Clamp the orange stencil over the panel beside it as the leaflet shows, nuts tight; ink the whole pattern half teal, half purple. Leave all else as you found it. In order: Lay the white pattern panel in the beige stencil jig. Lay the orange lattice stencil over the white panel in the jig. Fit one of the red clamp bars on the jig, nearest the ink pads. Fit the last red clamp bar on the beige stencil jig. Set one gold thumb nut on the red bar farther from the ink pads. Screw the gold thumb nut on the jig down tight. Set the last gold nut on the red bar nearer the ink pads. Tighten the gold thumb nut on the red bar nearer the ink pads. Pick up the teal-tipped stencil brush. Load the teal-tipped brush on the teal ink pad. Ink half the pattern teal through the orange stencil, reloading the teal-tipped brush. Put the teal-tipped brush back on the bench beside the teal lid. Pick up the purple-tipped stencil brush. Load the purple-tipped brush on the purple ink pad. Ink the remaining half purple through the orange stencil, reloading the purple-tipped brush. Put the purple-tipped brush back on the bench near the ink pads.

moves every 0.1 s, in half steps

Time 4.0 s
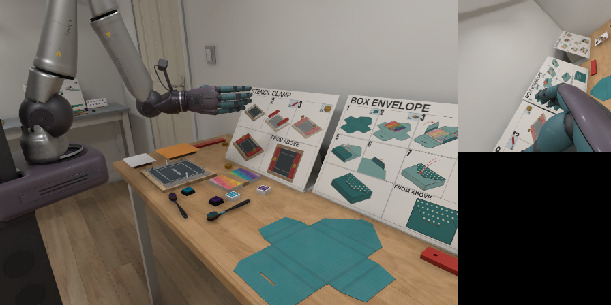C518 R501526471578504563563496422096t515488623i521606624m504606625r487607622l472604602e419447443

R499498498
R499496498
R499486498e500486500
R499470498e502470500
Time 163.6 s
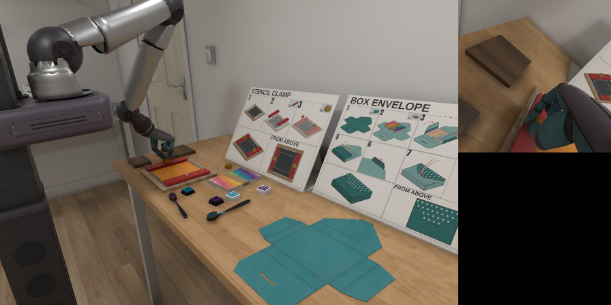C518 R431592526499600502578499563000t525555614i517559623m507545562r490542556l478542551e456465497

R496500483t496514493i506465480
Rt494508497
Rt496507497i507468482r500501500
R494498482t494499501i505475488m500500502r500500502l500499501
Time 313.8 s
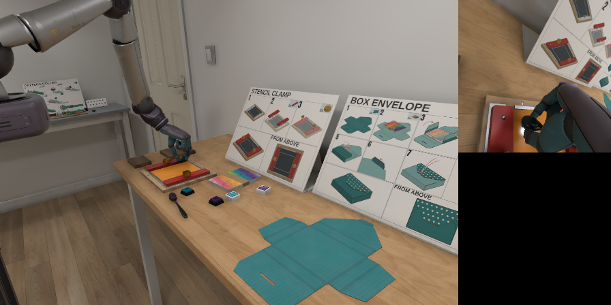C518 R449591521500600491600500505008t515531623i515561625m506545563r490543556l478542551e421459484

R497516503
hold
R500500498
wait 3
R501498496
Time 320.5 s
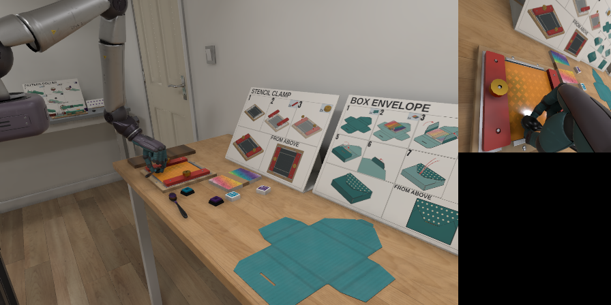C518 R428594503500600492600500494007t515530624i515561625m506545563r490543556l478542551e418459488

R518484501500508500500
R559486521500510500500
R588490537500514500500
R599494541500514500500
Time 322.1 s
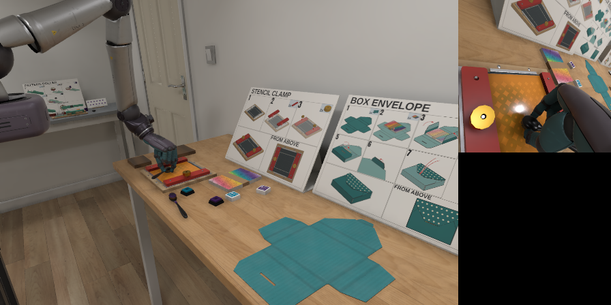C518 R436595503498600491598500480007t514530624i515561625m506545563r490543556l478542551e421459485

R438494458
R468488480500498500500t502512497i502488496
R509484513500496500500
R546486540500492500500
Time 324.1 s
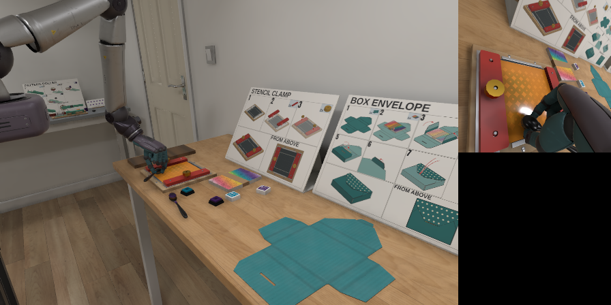C518 R428595503499600492600500491007t516531624i516561625m506545563r490543556l478542551e418459488

hold
hold
hold
R497494497
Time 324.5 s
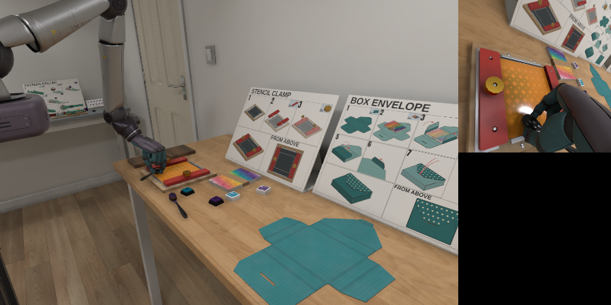C518 R428595502499600492600500491007t517532624i515562625m506545563r490543556l478542551e418459488

R497486497
R499470498
R503454497
R506442493500498500500e497448470
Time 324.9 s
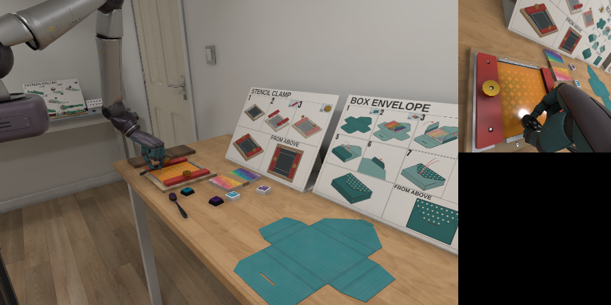C518 R428589502499600492600500491007t516531624i515561625m506545563r490543556l478542551e417455487

R510434486500496500500
R522436470502492499500
R536444453506486500500
R556460432508480500500
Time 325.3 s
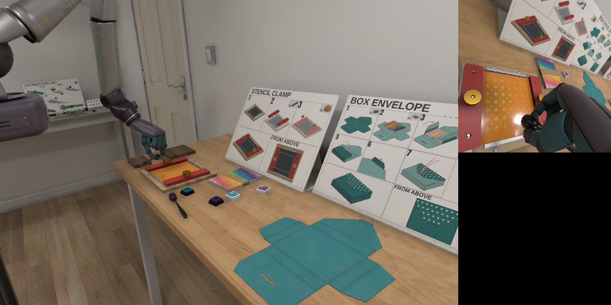C518 R432579497500600494600500497007t516531624i515561625m506545563r490543556l478542551e416444479

R570472417510476501500
R578484404510472501500e550478393
R581492399510472501500e560488375
R582500397512470501500e562498361
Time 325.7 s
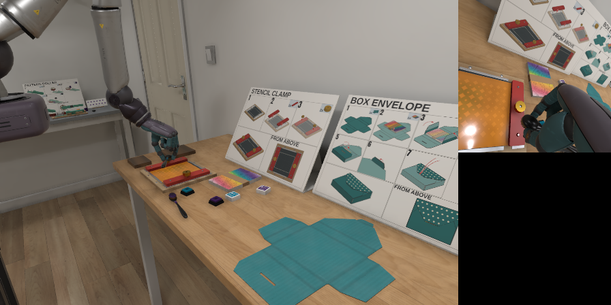C518 R446576481500600499599500513007t516531624i515561625m506545563r490543556l478542551e424439461

R581504399512470501500t499511497e557506349
R572514409516472504500
R561524422519476505500
R543534443523484506500
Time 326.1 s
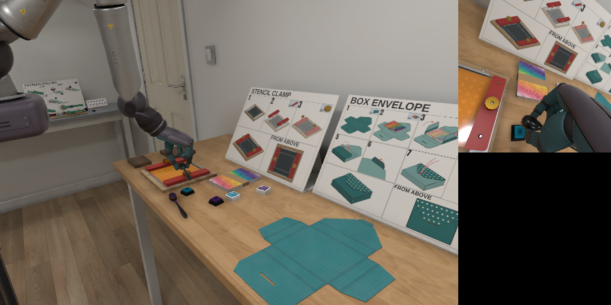C518 R459579467496600509596501528007t514531624i515561625m506545563r490543556l478542551e434441435

R528540462526490504500
R515534481522494503500
R504524493516498504500
R500512500510500502500t502512497
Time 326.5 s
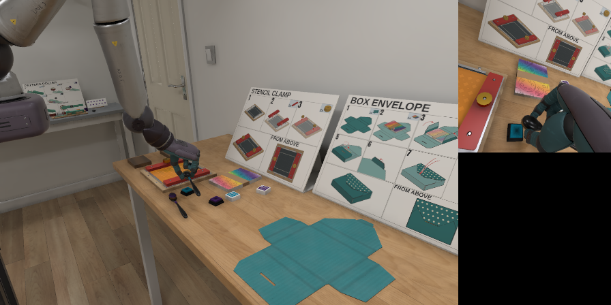C518 R461585463493598520595500532007t514531624i515561625m506545563r490543556l478542551e438451415

hold
hold
hold
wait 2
R496500501
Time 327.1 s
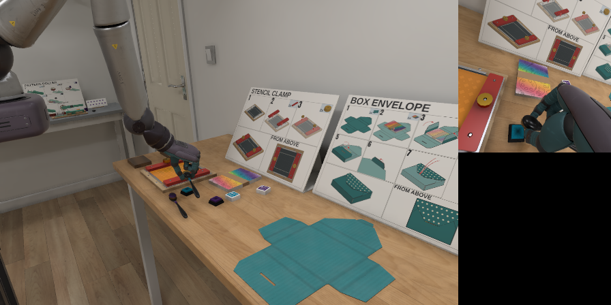C518 R461586464493597522595500531007t515531624i515561625m506545563r490543556l478542551e439453413

hold
R496500501
hold
hold
R498512501504500501500
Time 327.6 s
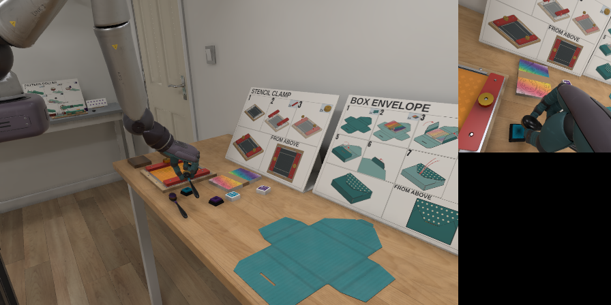C518 R461586464493597522595500531007t515531624i515561625m506545563r490543556l478542551e439453413

R496526501508500502500
R495542503512500503500
R495548503514500503500
R495540503
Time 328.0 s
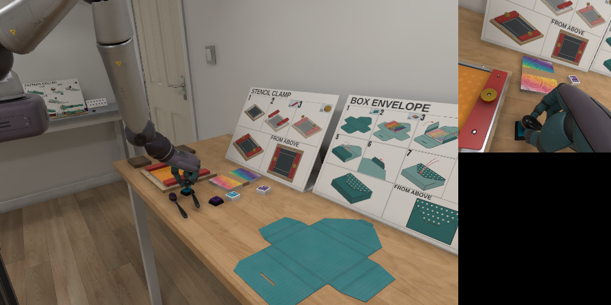C518 R460593465491595528595500531007t515531624i515561625m506545563r490543556l478542551e441461408

R498526500506500501500
R498512501
hold
R498498500
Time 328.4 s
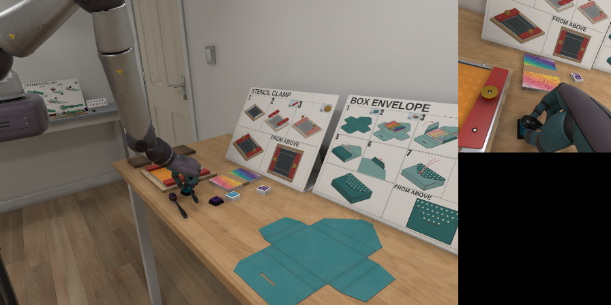C518 R460595465490595530595500531007t515531624i516561625m506545563r490543556l478542551e442466405

R498492500
hold
hold
R498502500
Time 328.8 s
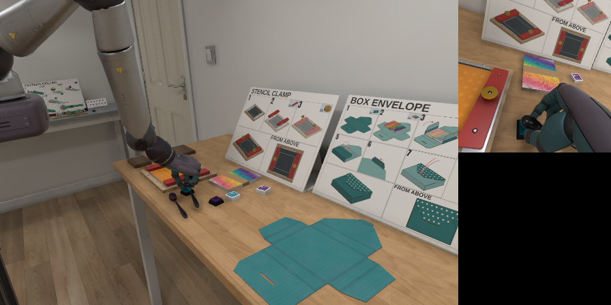C518 R460594465490595530595500531007t515531624i516561625m506545563r490543556l478542551e441465405

R498508500
hold
hold
R499504498
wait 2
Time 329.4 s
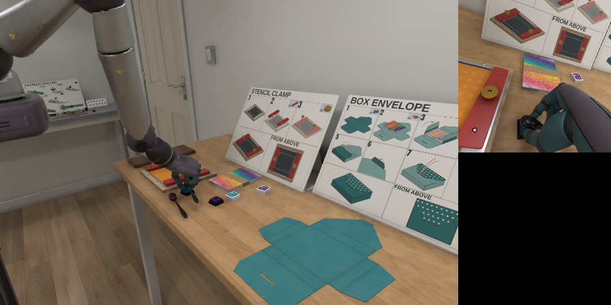C518 R460595465490595530595500531007t515531624i516561625m506545563r490543556l478542551e442466405

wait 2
R498496500496500499500
R498486500494500499500
R498466501488500497500
R495448505483500494500
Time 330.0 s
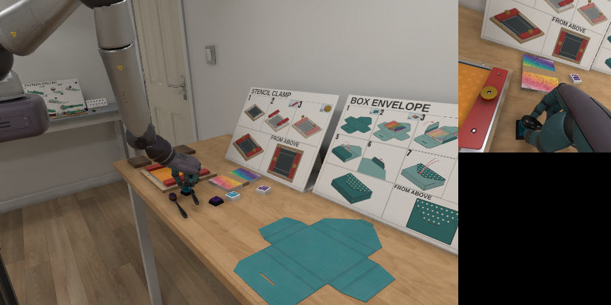C518 R460593465491596527595500531007t515531624i516561625m506545563r490543556l478542551e441462408

R494436517477504492500
R492434533475508492500
R490444557475516494500
R486456579476522496500
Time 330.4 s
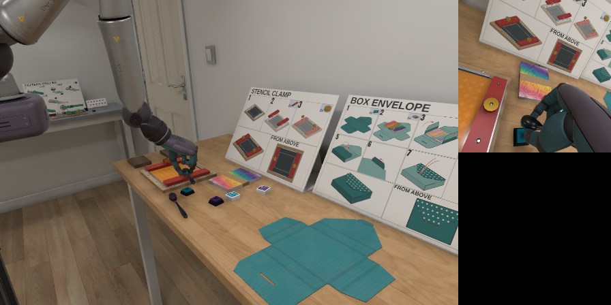C518 R460583469496599514596500527007t515531624i516561625m506545563r490543556l478542551e437447430

R484472605480530497500e441460695
R482484621482536498500e427480698
R480494629482540498500e418498688
R478504629484540498500t502513496i502489497
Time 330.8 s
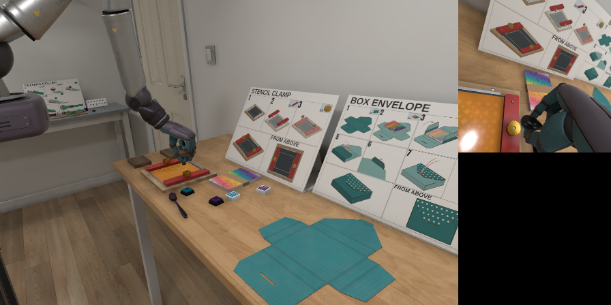C518 R457579488499600503600500508007t515531624i516561625m506545563r490543556l478542551e426442462

R479520625485538500500
R479536614487534501500
R483550593489528501500
R485558568491522502500
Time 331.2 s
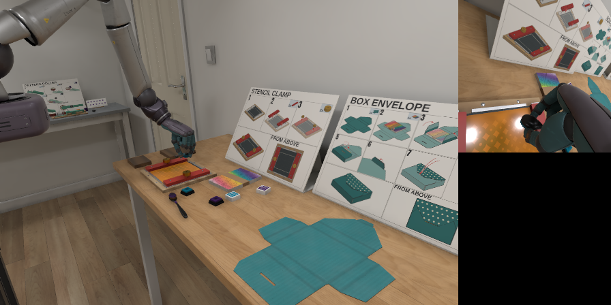C518 R455583507500600495599500489007t515532624i516562626m506545563r490543556l478542551e417450483

R492552541494514500500
R494542523496508501500
R498526510
R500514502500502500500
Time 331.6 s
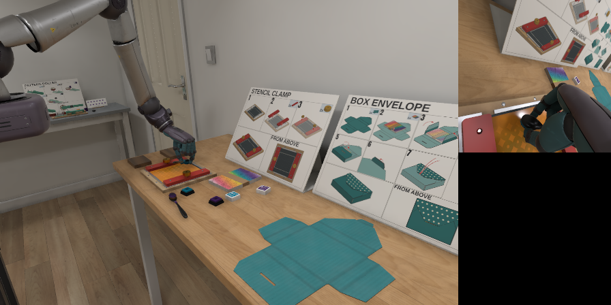C518 R453592514498600491598500480007t515532624i516562626m506545563r490543556l478542551e418459488

R500506498
hold
hold
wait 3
R501498496
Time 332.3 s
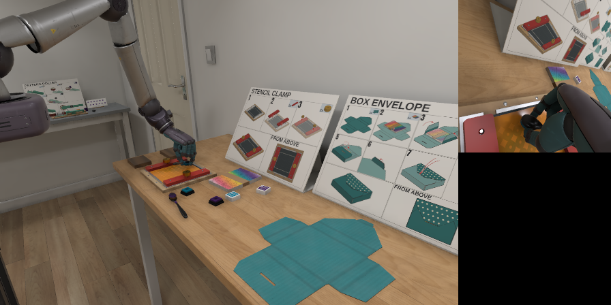C518 R453593514498600491598500480007t515532624i516562626m506545563r490543556l478542551e418460489

R501496494
hold
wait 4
R500500498
hold
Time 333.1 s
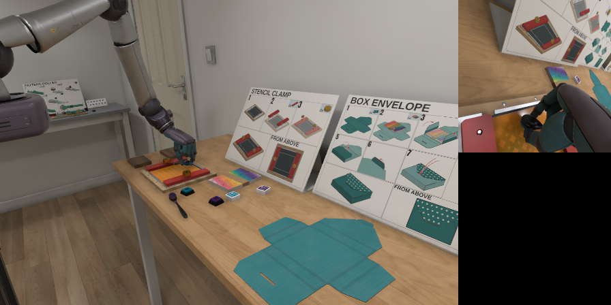C518 R453593514498600491598500480007t515532624i516562626m506545563r490543556l478542551e418460488

R500502498
hold
hold
R499500498
hold
